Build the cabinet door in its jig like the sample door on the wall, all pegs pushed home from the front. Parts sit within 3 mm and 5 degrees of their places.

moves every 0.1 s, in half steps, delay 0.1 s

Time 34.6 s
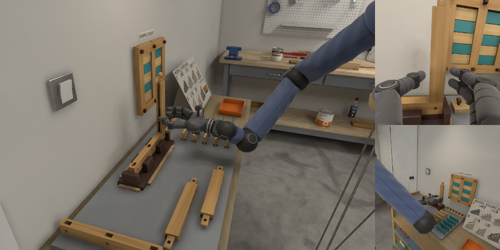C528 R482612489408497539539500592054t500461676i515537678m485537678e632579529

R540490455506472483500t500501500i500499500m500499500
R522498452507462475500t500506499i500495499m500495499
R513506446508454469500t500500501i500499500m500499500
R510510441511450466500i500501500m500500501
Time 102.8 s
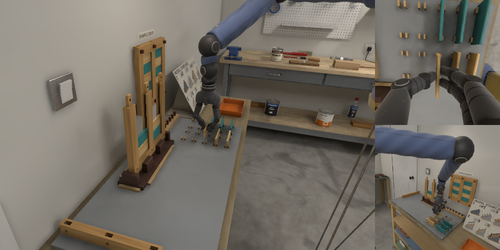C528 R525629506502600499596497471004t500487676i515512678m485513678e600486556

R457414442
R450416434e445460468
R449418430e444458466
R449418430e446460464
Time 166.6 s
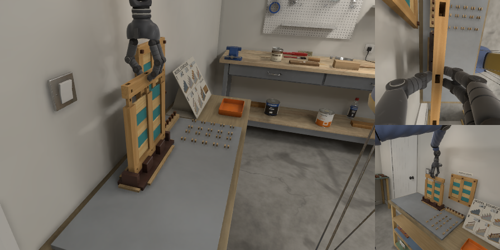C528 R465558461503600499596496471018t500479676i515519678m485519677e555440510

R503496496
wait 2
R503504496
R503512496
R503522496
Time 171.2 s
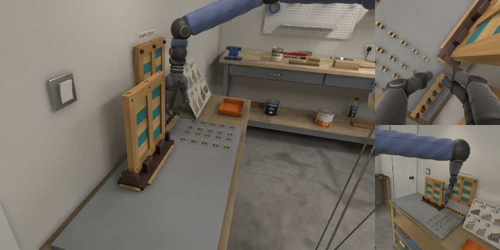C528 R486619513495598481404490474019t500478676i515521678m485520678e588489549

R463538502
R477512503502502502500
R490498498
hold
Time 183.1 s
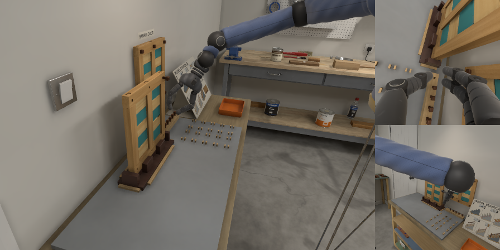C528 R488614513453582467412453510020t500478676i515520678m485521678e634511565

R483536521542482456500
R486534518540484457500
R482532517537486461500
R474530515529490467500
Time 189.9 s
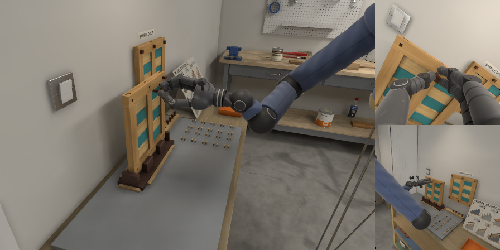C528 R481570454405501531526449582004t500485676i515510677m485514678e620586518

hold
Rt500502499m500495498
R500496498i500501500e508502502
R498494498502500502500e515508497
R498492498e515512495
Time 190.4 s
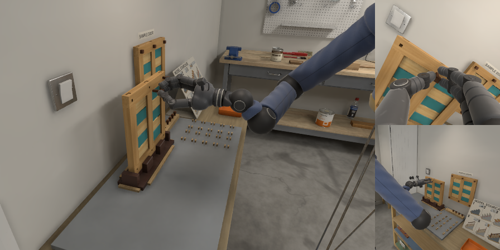C528 R481570454405500531526449582004t500485676i515510677m485514678e620586517

R498490500502500502500t500503499i500499500m500494498e515512495
R494490501501500504500t500504499e513510495
R492492500m500493498e513508495
R490496500e511508494
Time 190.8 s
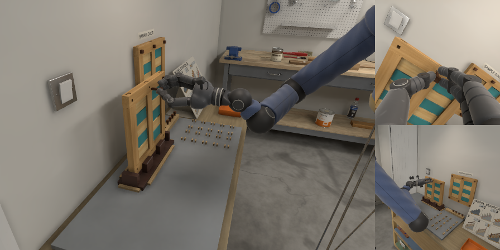C528 R480569455405498531528448581004t500485676i515510677m485514678e623589515

R487496501502500500500m500494498e509508494
R483496503t500503499i500501500
R483498503t500502499m500495498
R487498503m500496498
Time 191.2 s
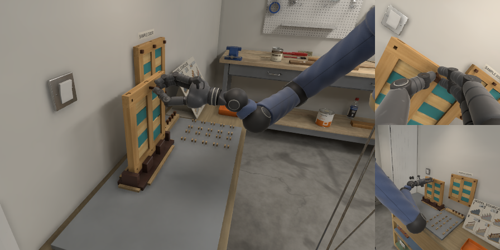C528 R476568456405497531528448581004t500485676i515509677m485514678e624592513

R492496500t500501500i500501501
R496496499t500502499i500501500
Rt500503499m500495498
hold
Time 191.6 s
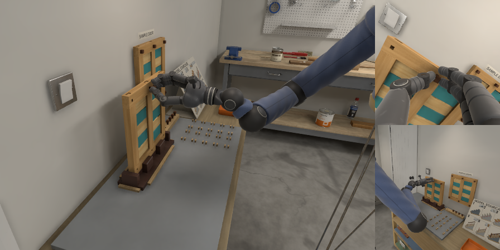C528 R474568457405497531528448581005t500484677i515511677m485514678e623591513

Ri500499500
Rm500496499
Rt500501500m500499500
Rt500499500i500501500m500501500
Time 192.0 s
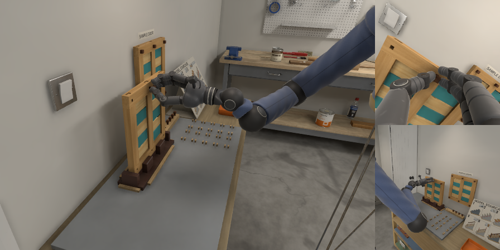C528 R474568457405497531528448581005t500484676i515510677m485514678e623591513

Rt500497500i500503500m500502500
Rt500496500i500505500m500503500
Rt500495500i500506500m500504500
Ri500507501m500505500
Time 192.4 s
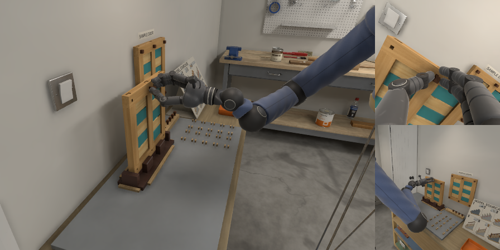C528 R474568457405497531528448581011t500481677i515513677m485516679e623591513

hold
Ri500504501
hold
hold
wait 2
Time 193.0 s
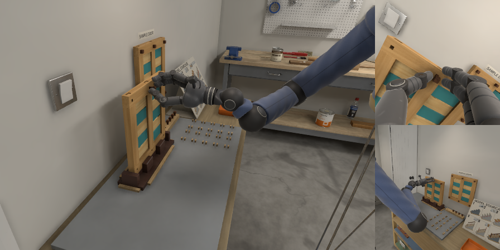C528 R474568457405497531528448581019t500478677i515520678m485521679e623591513

R509498494
R522498490
R546498487500498498500
R560500486501494496500
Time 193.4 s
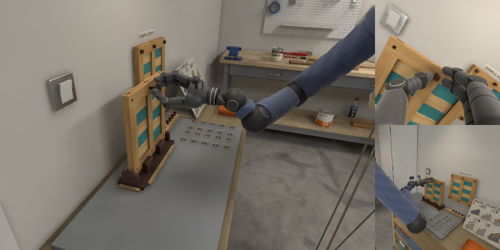C528 R477569456405498531527448581020t500478677i515520678m485521679e624592513

R557506500502484490500e573470562
R546512516505474485500e596440596
R529516527506470481500e598418608
R517518528506470481500e581402609
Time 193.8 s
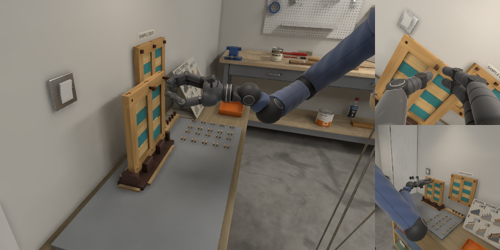C528 R488571457402506518512444582020t500478677i515520678m485521679e639587523

R508516528506470481500e558380612
R508518530506468479500
R508520539506466479500
R509524543507466477500
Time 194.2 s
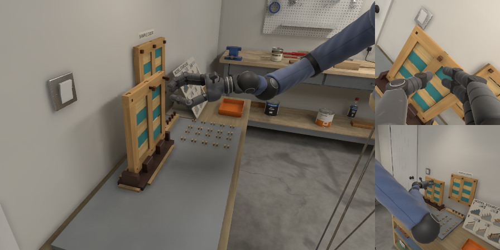C528 R490576463402519498487440579020t500478677i515520678m485521679e651565544

R511532553512462474500
R510542568516456471500
R510550582519454469500
R508556589521456468500
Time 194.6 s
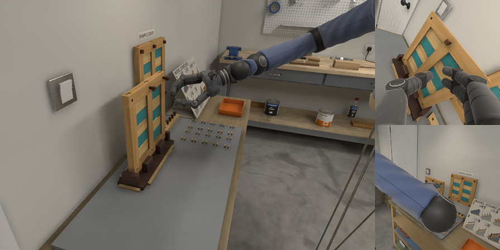C528 R492585475411538475455438565020t500478677i515520678m485521679e658539559

R503560595525460468500
R498562596527462467500e461458512
R495564593532466466500
R492562588534470464500
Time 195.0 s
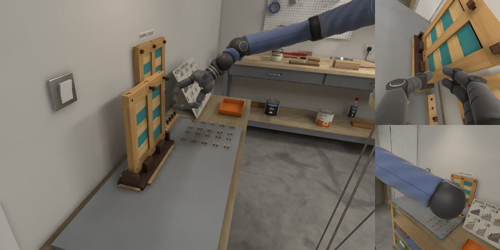C528 R493599495431562461427442537020t500478677i515520678m485521679e655526563

R489560583536472463500
R486554577538476463500
R484550568539478461500
R483546562540480457500
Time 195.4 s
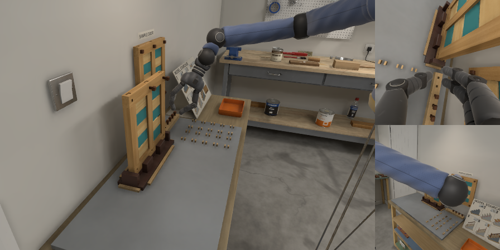C528 R492614513457585469410457507020t500478677i515520678m485521679e637524562

R480542555540482457500e346484456
R480538549542484458500e344482445
R475534542536488463500e351476440
R466532534528490471500e365464441
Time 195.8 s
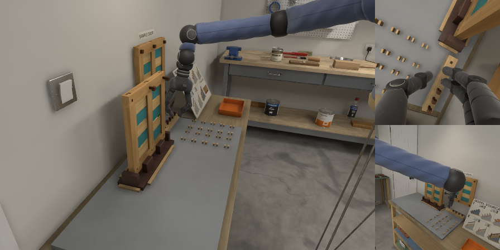C528 R488624526487599490402486487020t500478677i515520678m485521679e608522554

R466524526520494482500e398462452
R472514515e432478465
R484506507e462494478
Re482500488
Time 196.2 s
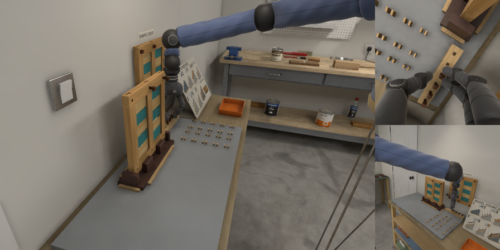C528 R482630531499600500401499483020t500478677i515520678m485521679e588515545

hold
hold
hold
hold
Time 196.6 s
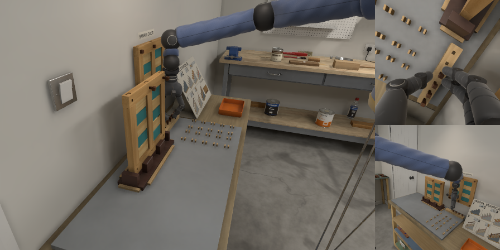C528 R482630532499600500401499483020t500478677i515520678m485521679e586514544

R496500499
R494504501
R489510502
R487514501
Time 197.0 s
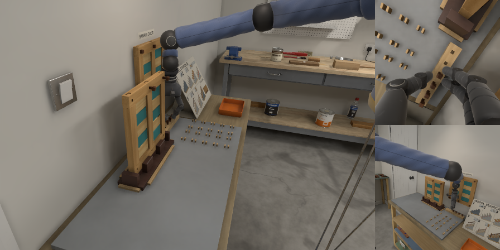C528 R480631532499600500401499483020t500478677i515520678m485521679e585515544

R492520500
R496522499t500504500i500496500m500495500
R500520498502500502500t500505500i500495500m500494500
R500514498t500505500i500495500m500494500
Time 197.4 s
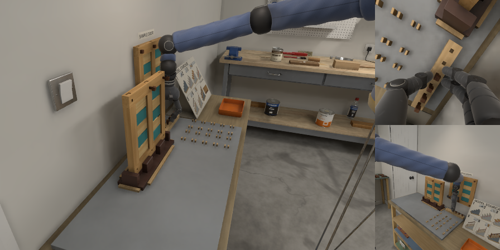C528 R478637532499600500401499483016t500480677i515518678m485519679e583517541

R502506498t500501500i500499500m500498499
Rt500504499i500497499m500496499
Rt500506498i500495498m500494498
Rt500508497i500494498m500493498
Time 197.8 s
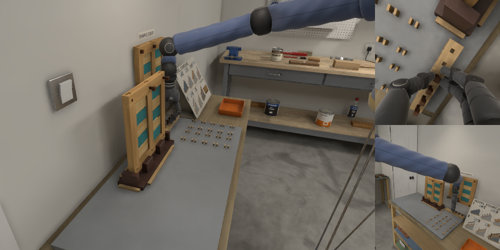C528 R478638533498600501401498483008t500484676i515515678m485514678e583519541

hold
Ri500497499m500493497
Rm500492497
hold
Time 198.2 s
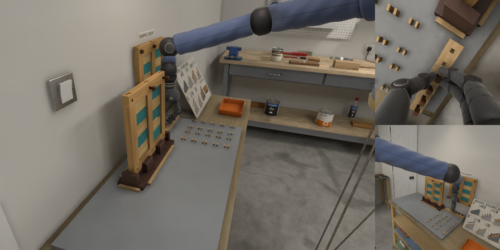C528 R478638533498600501401498483003t500486676i515509676m485514678e583519541

hold
R503494496
hold
R502496498
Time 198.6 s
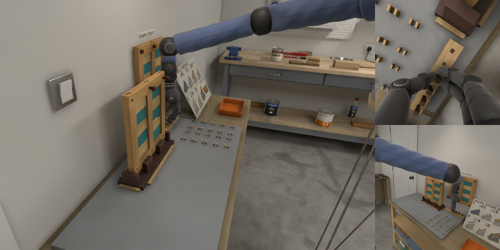C528 R479638533498600501401498483003t500486676i515509676m485514678e583519541

hold
hold
R503484496
R503470496
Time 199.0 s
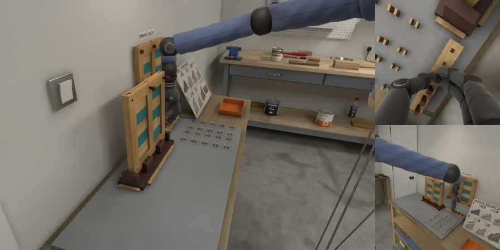C528 R479638533498600501401498483003t500486676i515509676m485514678e583519541

R500456498
R503448496
R518448492e507470514
R537458487e516460522
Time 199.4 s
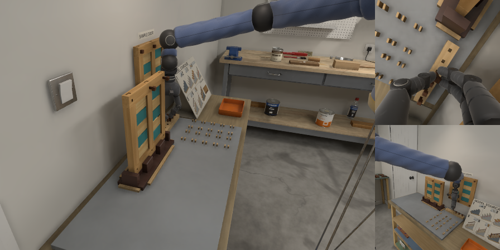C528 R479629532498600501401498483003t500486676i515509676m485514678e585515543

R545472489e524470523
R549482490e534486523
R561484482495502503500
R567480471488504510500
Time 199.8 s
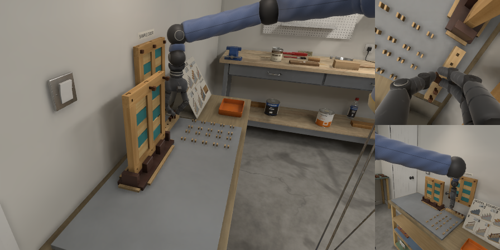C528 R488624530497600501401498483003t500486676i515509676m485514678e592508549

R550474455477508522500e609520547
R523466439469512532500
R505460427464516537500
R492458421461518541500
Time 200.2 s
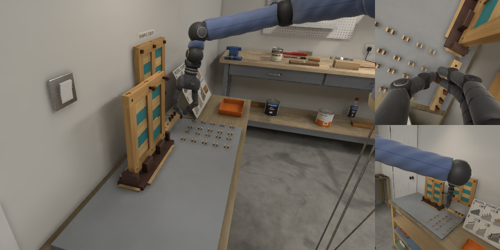C528 R497619521482598488402481490003t500486676i515509676m485514678e614510559

R488454412459520540500
R487452403459522540500
R485448395461522539500e581524511
R486446389462524535500
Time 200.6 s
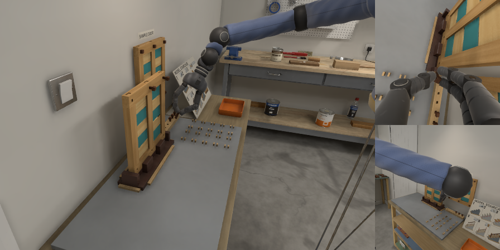C528 R494609500450580466414453516003t500486676i515509676m485514678e635515564

R485444387465526531500
R483444384470528528500
R481444384472532529500e509548488
R482444382474534527500
